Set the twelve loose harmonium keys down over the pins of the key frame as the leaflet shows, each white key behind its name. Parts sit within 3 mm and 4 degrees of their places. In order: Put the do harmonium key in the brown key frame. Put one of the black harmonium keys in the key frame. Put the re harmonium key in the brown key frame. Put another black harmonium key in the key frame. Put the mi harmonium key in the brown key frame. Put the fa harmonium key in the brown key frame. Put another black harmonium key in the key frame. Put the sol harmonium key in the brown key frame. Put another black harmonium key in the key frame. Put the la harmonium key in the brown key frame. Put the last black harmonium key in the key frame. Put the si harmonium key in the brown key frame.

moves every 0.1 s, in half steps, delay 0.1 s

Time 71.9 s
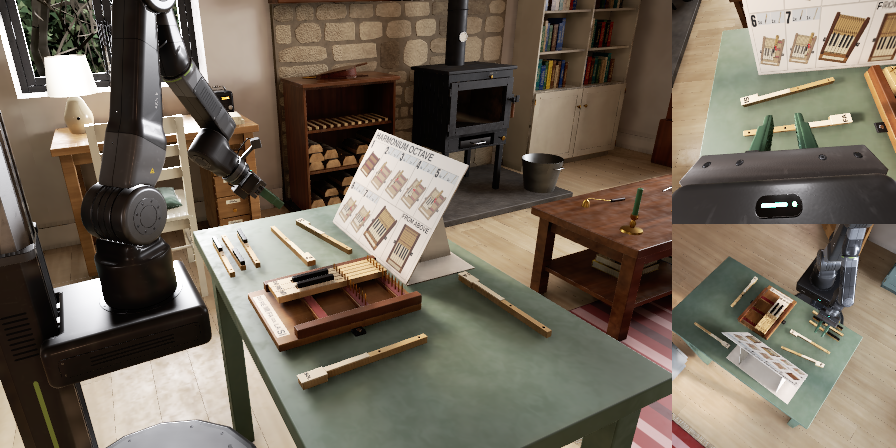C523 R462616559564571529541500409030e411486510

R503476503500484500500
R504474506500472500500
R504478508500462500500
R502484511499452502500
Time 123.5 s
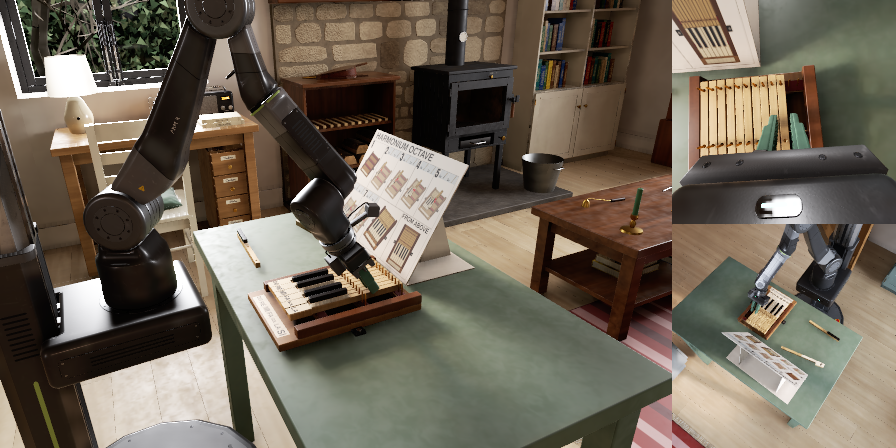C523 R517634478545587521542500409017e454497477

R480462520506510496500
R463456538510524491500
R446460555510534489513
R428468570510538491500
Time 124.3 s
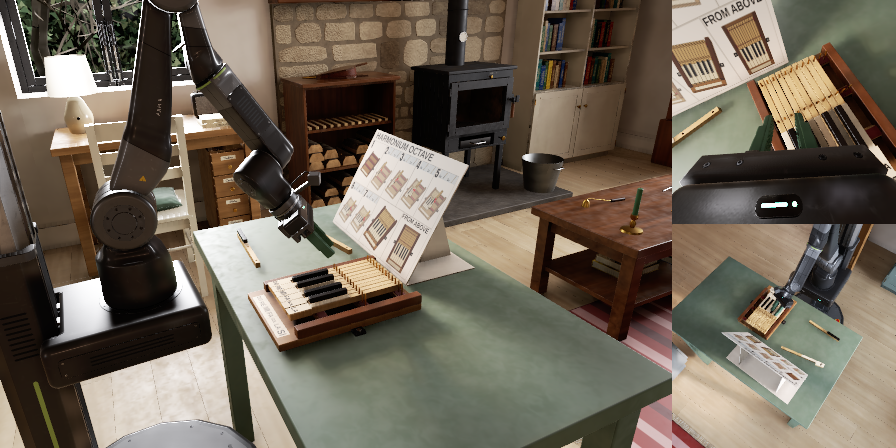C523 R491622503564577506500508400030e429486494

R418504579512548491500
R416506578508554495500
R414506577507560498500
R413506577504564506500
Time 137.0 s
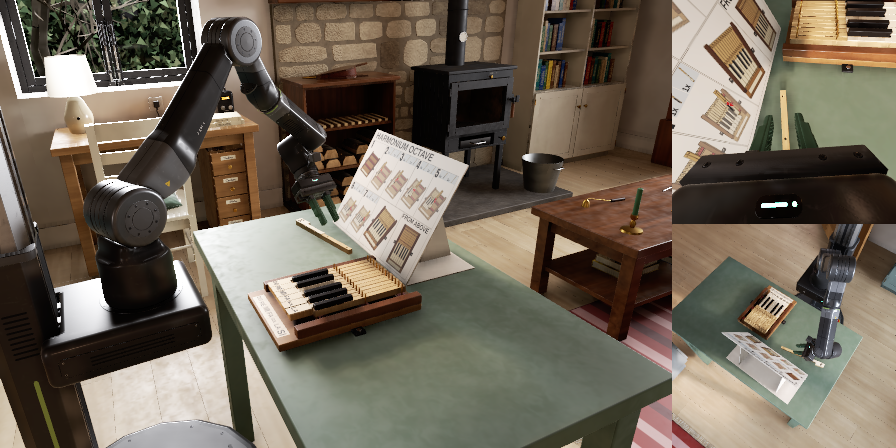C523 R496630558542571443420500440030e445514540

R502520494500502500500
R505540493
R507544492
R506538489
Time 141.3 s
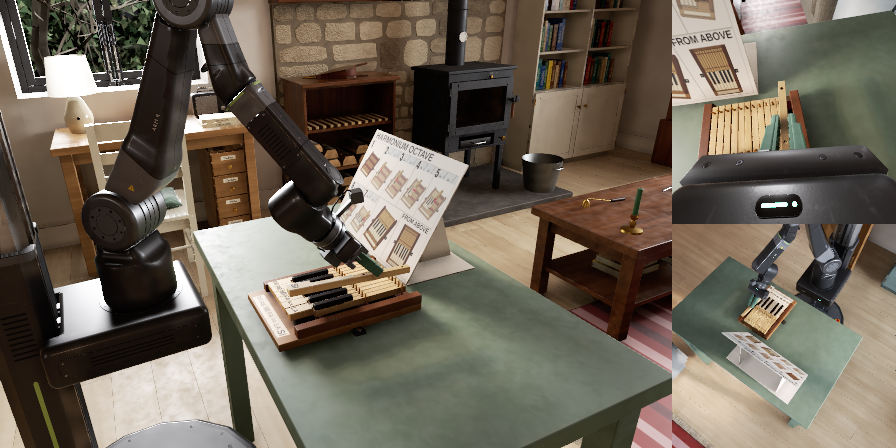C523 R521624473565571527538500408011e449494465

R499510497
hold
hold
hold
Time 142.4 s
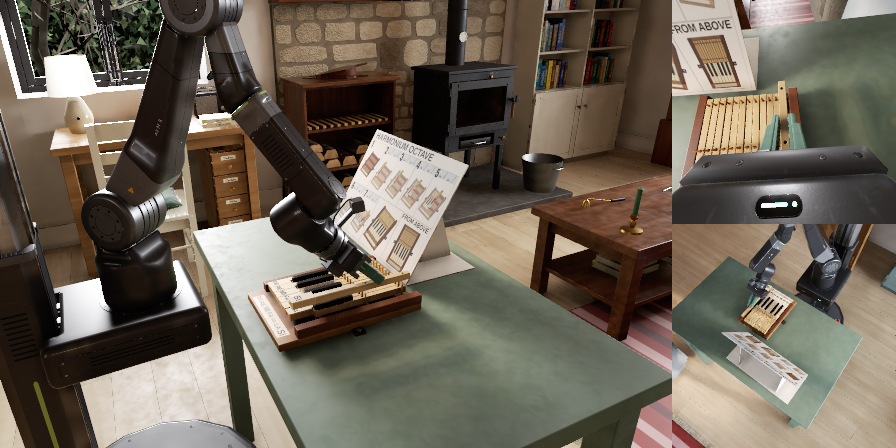C523 R520626472565570530542500409011e450496463

R497504501500498500500
R497510501
R498514499
R497514501
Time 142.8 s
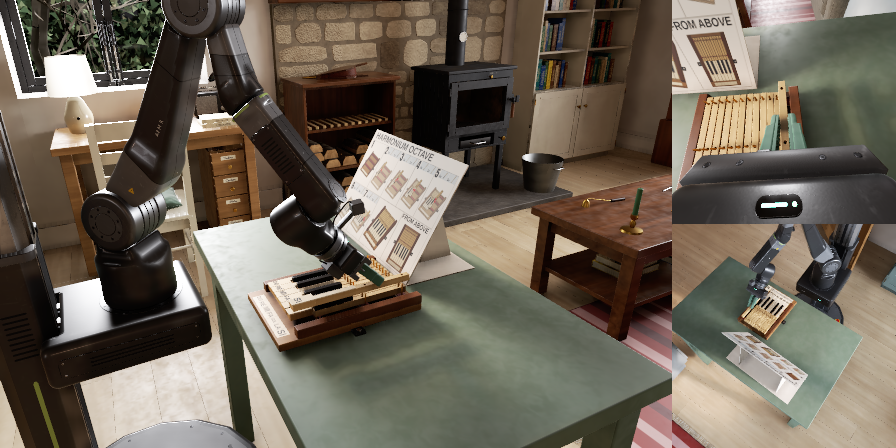C523 R520627472564570530542500409011e452497462

R497514501
R500514500
R499514502
R497514501
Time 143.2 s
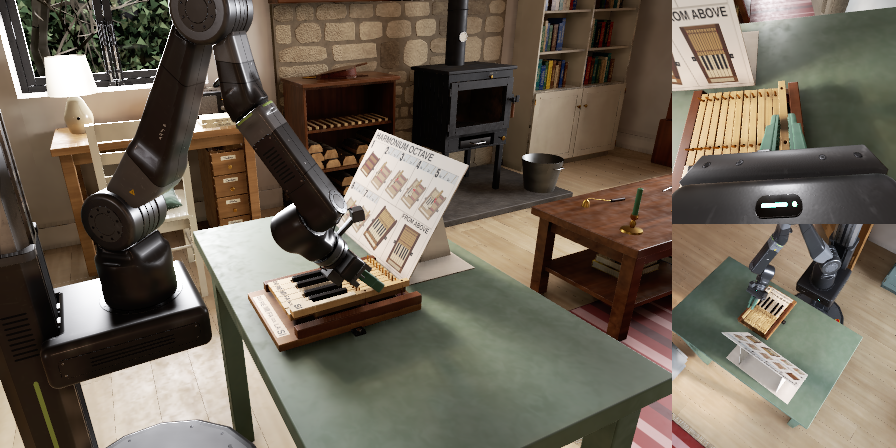C523 R521631472564570530542500409011e456499461

R497512501
R497510501
R497506501
R497502501
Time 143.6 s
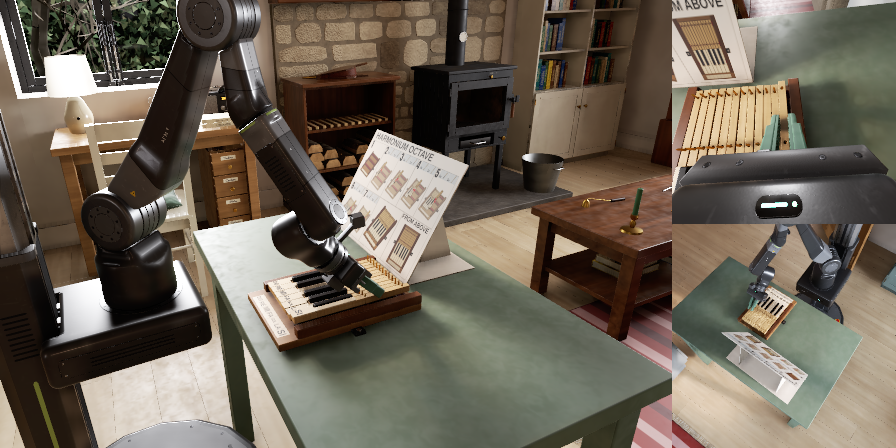C523 R520634472564570530542500409011e458501460

hold
hold
R499498502498500499510
R499498502498500499506
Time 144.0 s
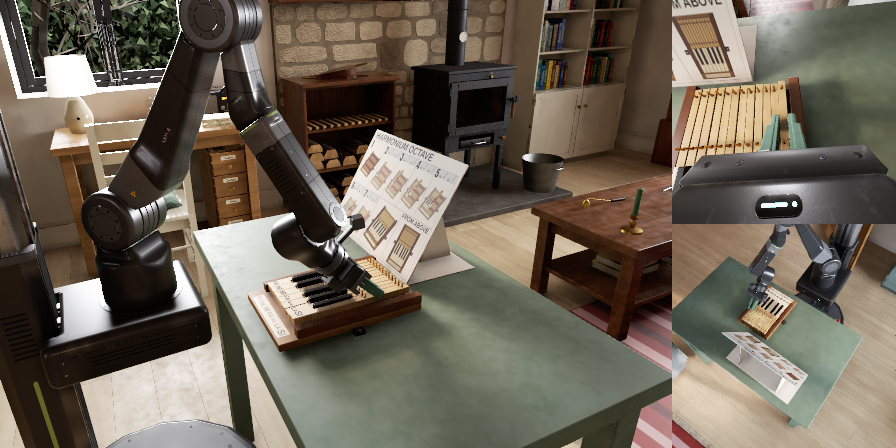C523 R521634472564570530542500409011e458501460

hold
hold
hold
hold
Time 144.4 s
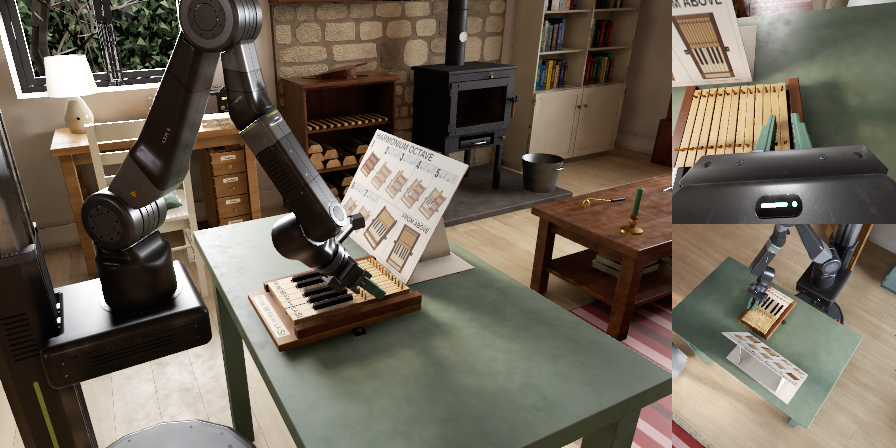C523 R521634472564570530542500409017e458501460

R497488501
R497470501
R492452499
R483434494
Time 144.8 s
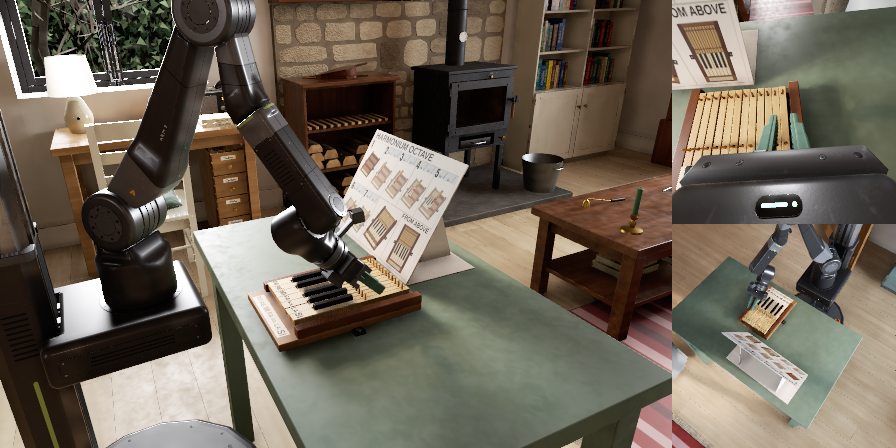C523 R520628472564570530542500409017e452497462

R467422486500500500513
R450416480
R437416473
R428420470
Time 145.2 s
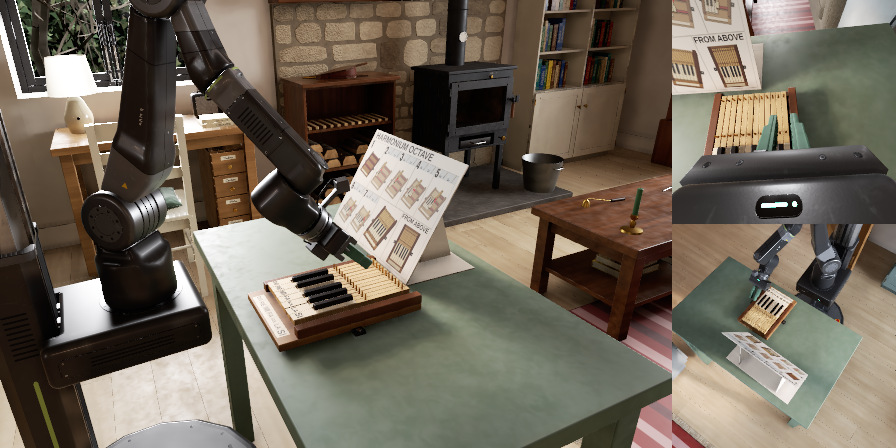C523 R510610467564570530543500410017e430486468

R432434471
R444452478
R463472484
hold
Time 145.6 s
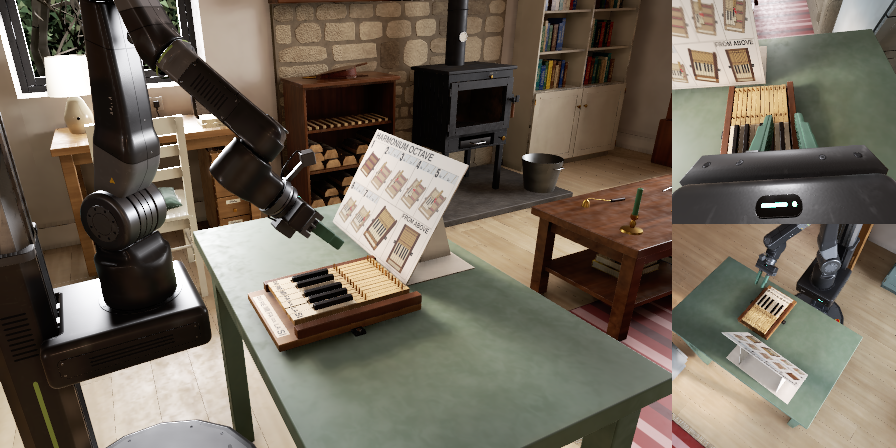C523 R498599462565570530542500409030e411481472

hold
hold
hold
hold
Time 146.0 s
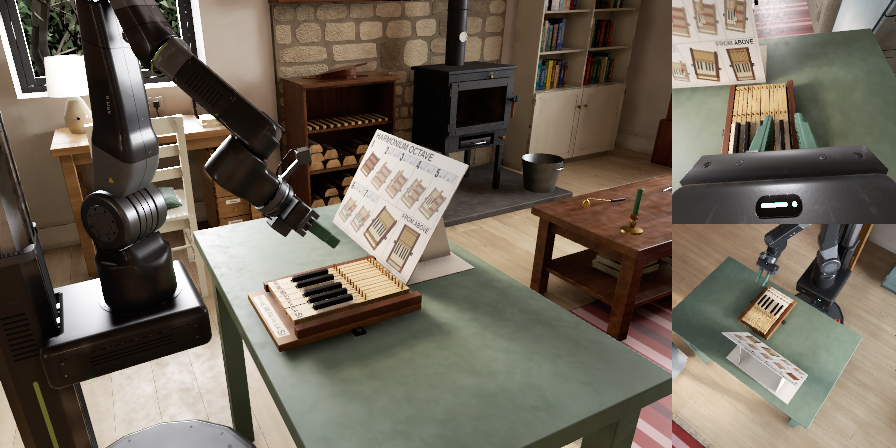C523 R498599462564570530542500409030e411481472

hold
hold
hold
hold
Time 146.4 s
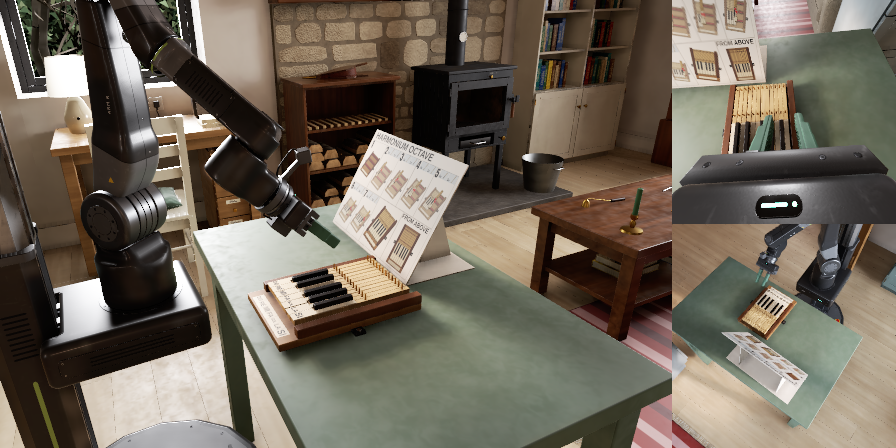C523 R498599462564570530542500409030e411481472

hold
hold
hold
hold
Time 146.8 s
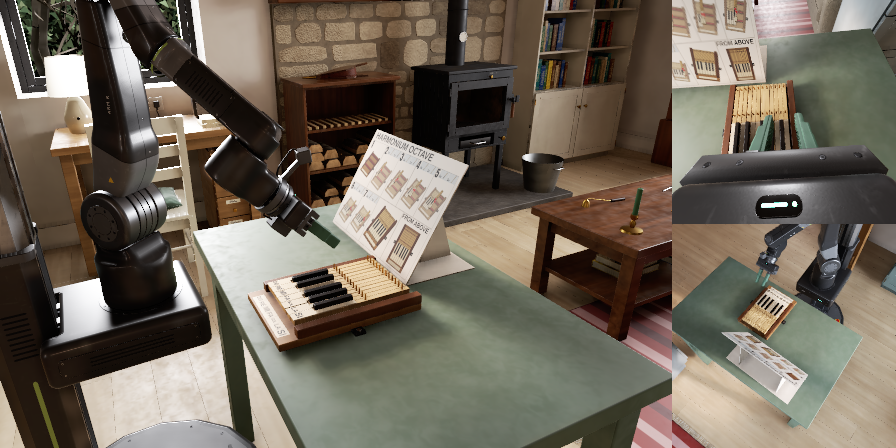C523 R498599462564570530542500409030e411481472

done
